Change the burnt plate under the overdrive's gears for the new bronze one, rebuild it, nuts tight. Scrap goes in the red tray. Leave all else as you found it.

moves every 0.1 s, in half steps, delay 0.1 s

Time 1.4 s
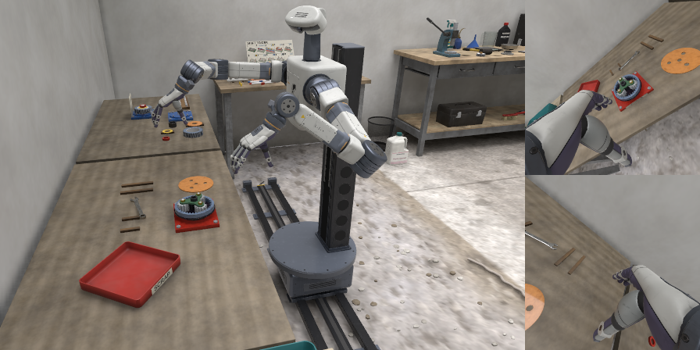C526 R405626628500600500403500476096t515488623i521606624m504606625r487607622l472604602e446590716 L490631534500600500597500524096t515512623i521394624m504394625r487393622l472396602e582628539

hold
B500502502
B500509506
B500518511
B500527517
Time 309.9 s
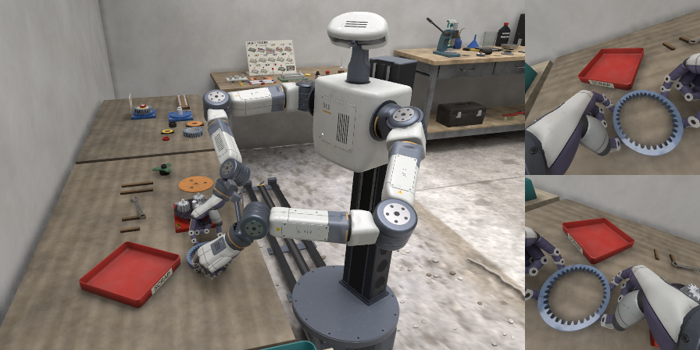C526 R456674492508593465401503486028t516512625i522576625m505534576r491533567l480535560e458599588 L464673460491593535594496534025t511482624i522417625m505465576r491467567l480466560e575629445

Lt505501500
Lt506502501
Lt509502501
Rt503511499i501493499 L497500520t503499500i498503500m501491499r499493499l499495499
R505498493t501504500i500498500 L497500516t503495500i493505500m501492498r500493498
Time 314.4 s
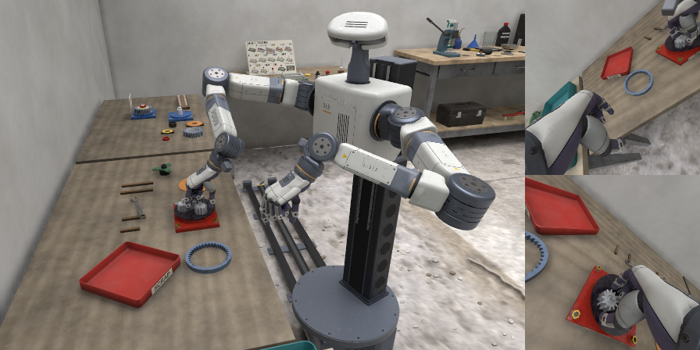C526 R447663527500600500402500482028t515516625i515577626m506543575r490540566l479538560e455582607 L509637463500600500597500524033t515486624i515421625m506456574r491460566l479461559e607607434

Rt500501499i500498499
Rt500507498i500492498m500500499r500501499l500501499
Rt501513496i502485496m500500497r500500497l501500497
Rt501518495i502482495l501500497
Rm500500497r500500497l501500497
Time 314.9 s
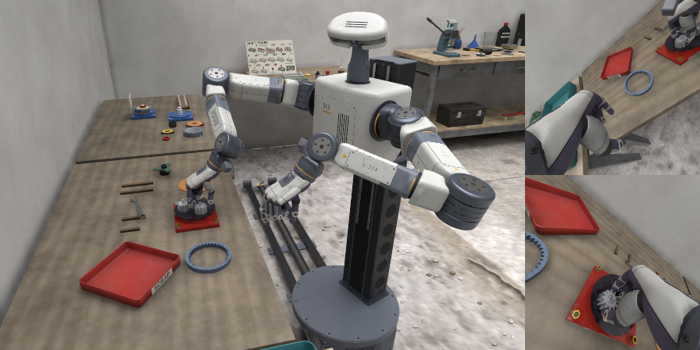C526 R447663527500600500402500482019t515523624i515569625m506543573r490540565l479539559e455582607 L509637463500600500597500524033t515486624i515421625m506456574r491460566l479461559e607607434

Rt501517496i502482495m500500497r500500497l501500497
Rm500500497r500500497
Rm500500497r500500497l500500498
Rm500500497r500500497l500500498
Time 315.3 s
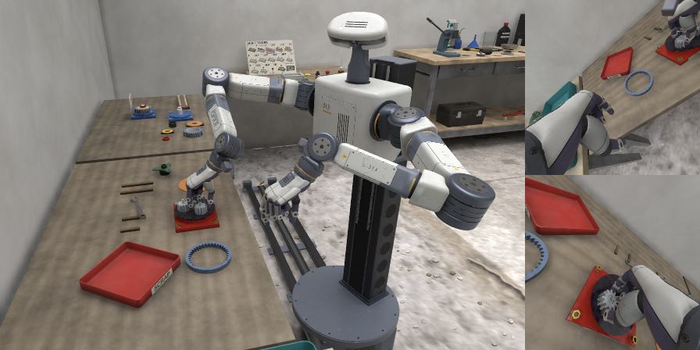C526 R447663527500600500402500482018t515523624i515569625m506543569r490540561l480539555e455582607 L509637463500600500597500524033t515486624i515421625m506456574r491460566l479461559e607607434

hold
Rm500500497r500501498l500501498
R500494500
R500482500
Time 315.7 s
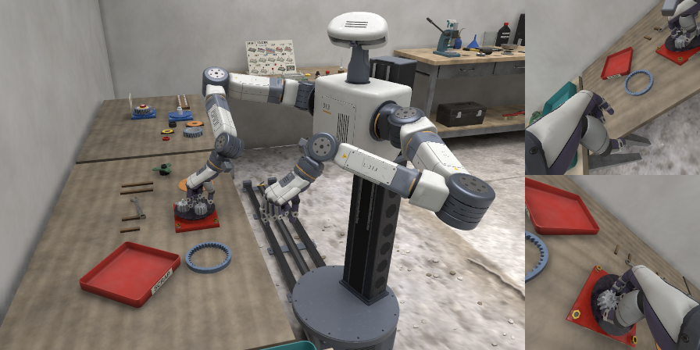C526 R447663527500600500402500482018t515523624i515568625m506543566r491540558l479539553e455582607 L509637463500600500597500524033t515486624i515421625m506456574r491460566l479461559e607607434

R500470500m500501498r499501499l500501499
R500460500
R497454504
R490446509m500501499r500501499l500501499
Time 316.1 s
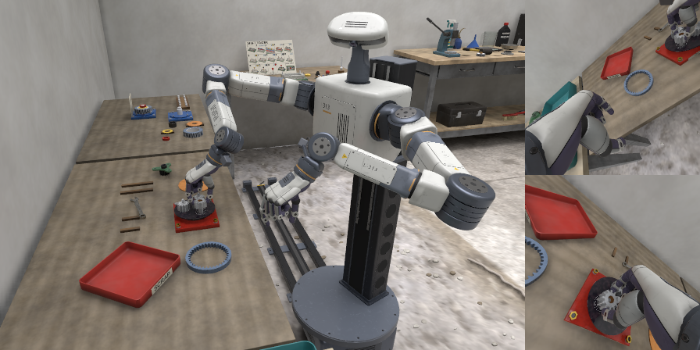C526 R447657527500600499402500483018t515523624i515568625m506544563r490541557l478541551e456580608 L509637463500600500597500524033t515486624i515421625m506456574r491460566l479461559e607607434

R473454526
R447476552
R424496574
R412504584
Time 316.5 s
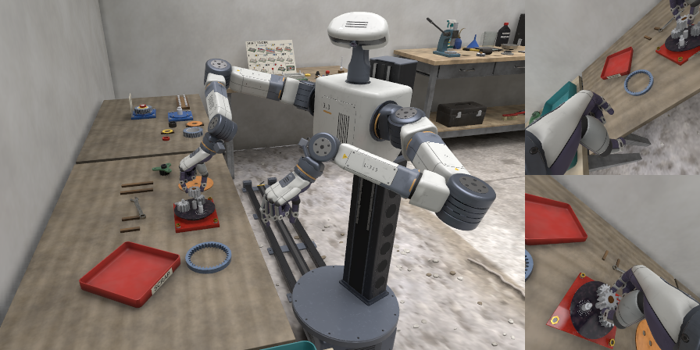C526 R440650533500600500402500482019t515523624i515568625m506545563r490542556l478541551e457576615 L509637463500600500597500524033t515486624i515421625m506456574r491460566l479461559e607607434

R410504586e513506588
R412504586
R412502584
R412502584
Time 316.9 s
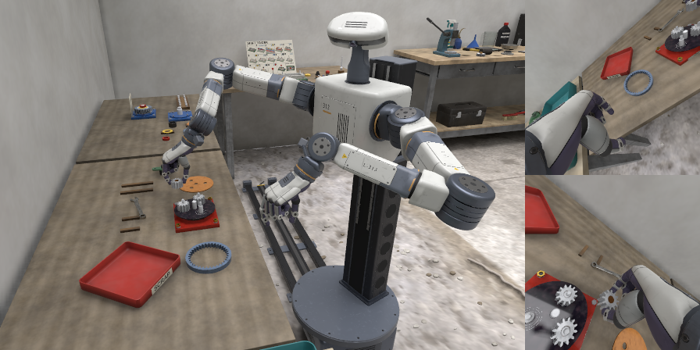C526 R422651551500600500402500482019t515523624i515568625m506545563r490542556l478541551e459578633 L509637463500600500597500524033t515486624i515421625m506456574r491460566l479461559e607607434

R420516578
R436540564
R458562542
R481570517
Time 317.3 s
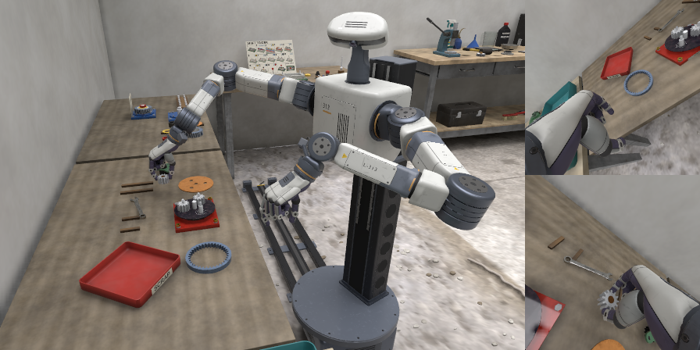C526 R408656565500600499402500482019t515523624i515568625m506545563r490542556l478541551e462583644 L509637463500600500597500524033t515486624i515421625m506456574r491460566l479461559e607607434

R495564503e492518486
R502554498
R502540498
R502528498
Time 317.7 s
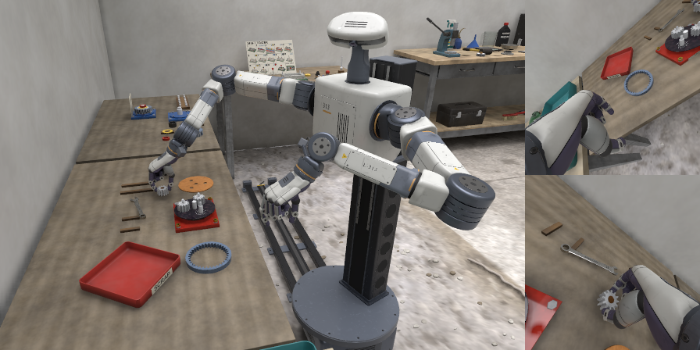C526 R406669566500600500402500482019t515523624i515568625m506545563r490542556l478541551e461587642 L509637463500600500597500524033t515486624i515421625m506456574r491460566l479461559e607607434

R500514500
R500506500
hold
hold
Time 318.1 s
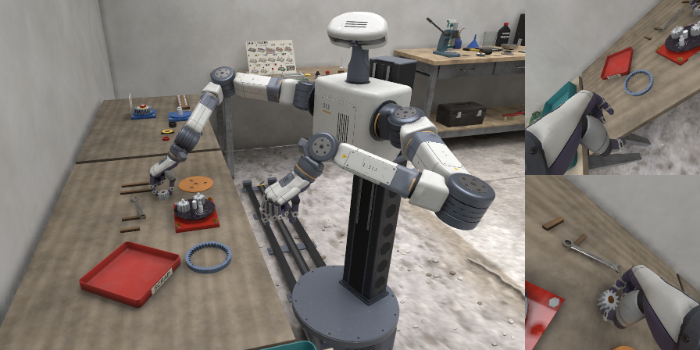C526 R406672566500600499402500482019t515523624i515568625m506545563r490542556l478541551e460589641 L509637463500600500597500524033t515486624i515421625m506456574r491460566l479461559e607607434

Rt500509498i501491498
Rt500499500i500499500
Rt500498500i500502500
Rt500497500i500504500
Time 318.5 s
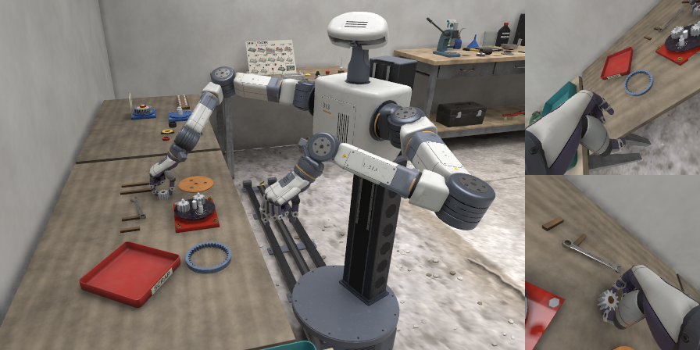C526 R406672566500600499402500482021t515521624i515569625m506545563r490542556l478541551e460589641 L509637463500600500597500524033t515486624i515421625m506456574r491460566l479461559e607607434

Rt500492500i500510500m500499503r500499502l500499501
Rt500491500i500510500m500499506l501498505
Rt500495500i500506500r500499506l500499504
Rt500499500m500500506r500499504l500499503
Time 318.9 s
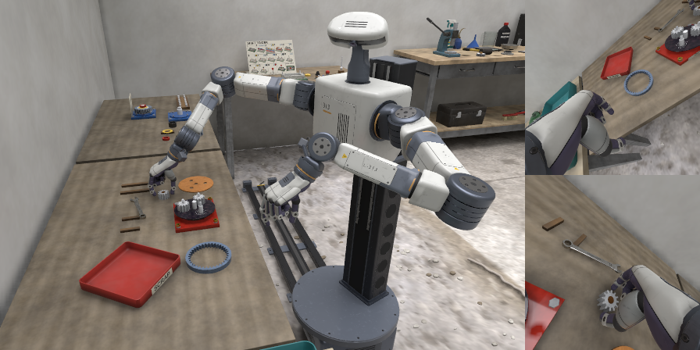C526 R406672566500600499402500482033t514513624i515579625m506544567r490541558l478540554e460589641 L509637463500600500597500524033t515486624i515421625m506456574r491460566l479461559e607607434

Rm500500506l501499504
Rr500500502l501499504
R500494500r500500502
R500482500r500500502
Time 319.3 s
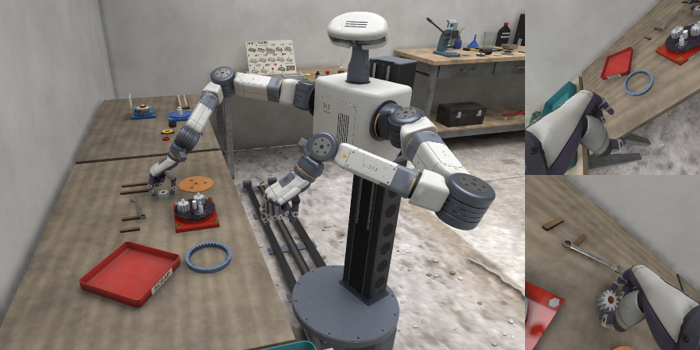C526 R406672566500600499402500482033t514513624i515580625m506544573r490540563l479539558e460589641 L509637463500600500597500524033t515486624i515421625m506456574r491460566l479461559e607607434

R500458500t500501500r500500502l500500501
R500430500r500500502
R511418486500510500500r500500502
R529426462500530500500
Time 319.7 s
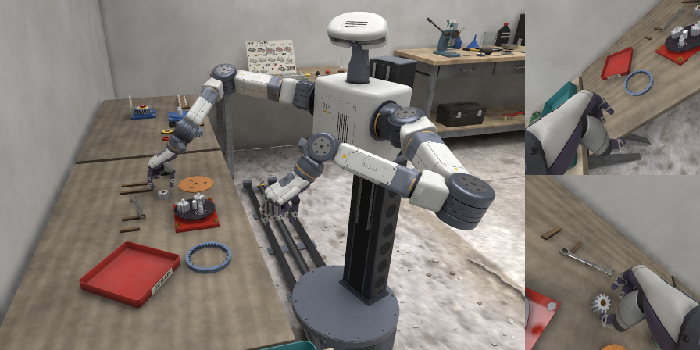C526 R406662566500600499401500483033t515514624i515580625m506544574r490540565l479539559e461586643 L509637463500600500597500524033t515486624i515421625m506456574r491460566l479461559e607607434

R548450435502550498500e479466421
R562476413502568498500m500500501e471470373
R572494401502578500500e474480343
R575500395500582500500e484494333
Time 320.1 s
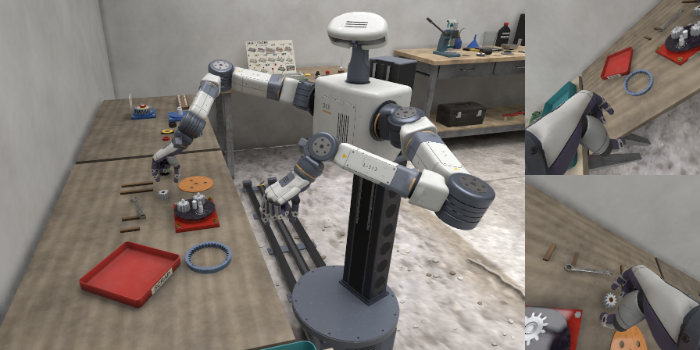C526 R416653553500600500402500519033t515514624i515580625m506544574r490540566l479539559e458580630 L509637463500600500597500524033t515486624i515421625m506456574r491460566l479461559e606607434

R574504401500578500500
R566508410500572500500
R550522433502554500500 L500500500
R529540460502532498500
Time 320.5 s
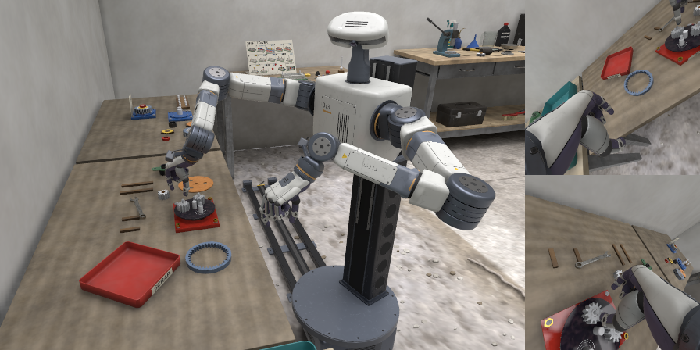C526 R430654534499600500424500565033t515514624i515580625m506544574r490540566l479539559e456580600 L509637463500600500597500524033t515486624i515421625m506456574r491460566l479461559e607607434

R511548486500514498500
R503544496
R500530500
hold
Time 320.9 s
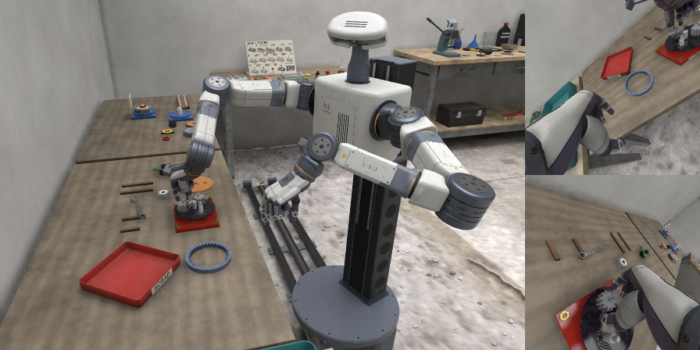C526 R432662531500600500431500573033t515514624i515580625m506544574r490540566l479539559e458586590 L509637463500600500597500524033t515486624i515421625m506456574r491460566l479461559e607607434

hold
hold
hold
Rt500506500i500494500
Rt500512500i500488500
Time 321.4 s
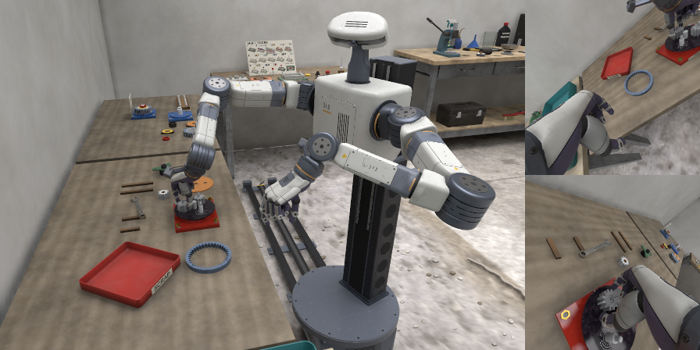C526 R432663531500600500431500572032t515514624i515580625m506544574r490540566l479539559e458587590 L509637463500600500597500524033t515486624i515421625m506456574r491460566l479461559e607607434

Rt500512500i500488500
Rt500507500i500495500
Rt501502499i501495499m500500499r500500499
Rt501509498i502489497m500500497r500500497l501501498
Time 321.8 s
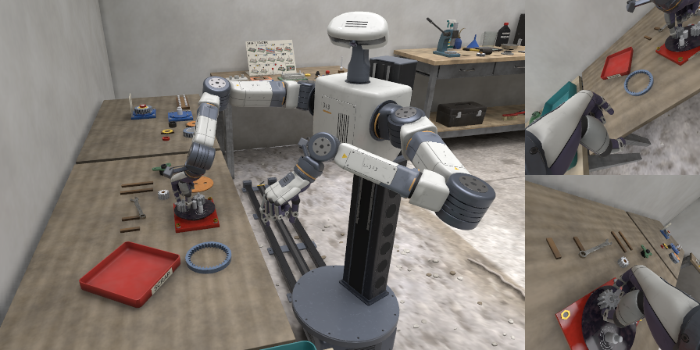C526 R432663531500600500431500572020t515523625i514572626m506544574r490540566l479539559e458587590 L509637463500600500597500524033t515486624i515421625m506456574r491460566l479461559e607607434

Rt501512497i502485496
Rt501507498i501492498m500500497r500500497l501500497
Rt501505499i501495499m500500497r500500497l500500498
Rm500500497r500500497l500500498
Rm500500497r500500497l500500498
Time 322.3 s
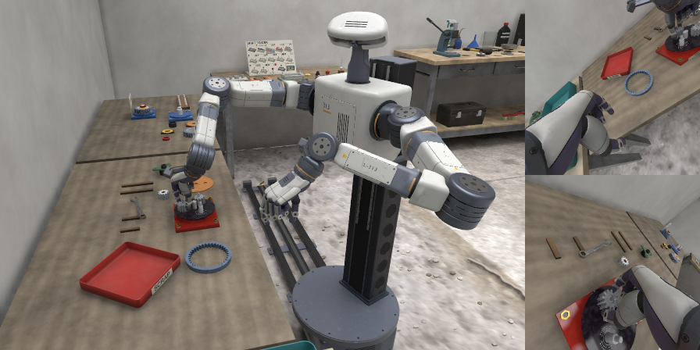C526 R432663531500600500431500572019t515523624i515570625m507544570r490540562l479539556e457587590 L509637463500600500597500524033t515486624i515421625m506456574r491460566l479461559e607607434

Rm500500497r500500497l500501498
hold
Rm500500497r500501498l500501498
R500498500
